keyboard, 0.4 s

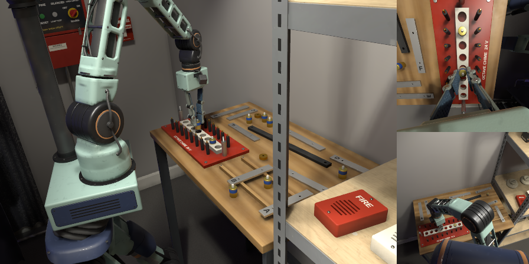R -55 500 1139, 0 100 -1, -75 -1 -66, 21. Base. Camera 577, -4 44 90, 99 10 0

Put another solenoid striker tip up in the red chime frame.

> f2 x8
